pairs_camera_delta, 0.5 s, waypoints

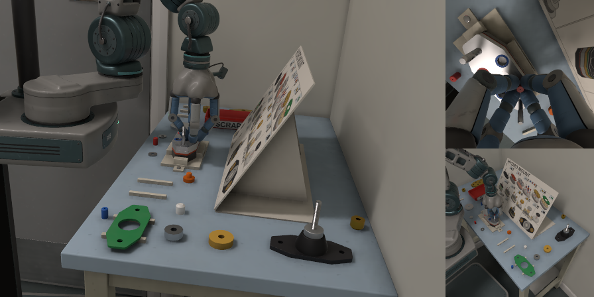R -71 -35 1062, -7 93 37, 10 37 -92, 8, tips 0 -14 157, 15 0 158, 0 14 157, -13 0 158. Base. Camera 430, 7 -93 -37

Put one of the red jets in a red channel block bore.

position x=-1 y=+0 z=-1 grip=+8 thumb thumb_x=+0 thumb_y=-4 thumb_z=+0 index index_x=+4 index_y=+0 index_z=+0 middle middle_x=+0 middle_y=+4 middle_z=+0 ring ring_x=-4 ring_y=+0 ring_z=+0 | base forward=+0 left=+0 turn_left=+0.0
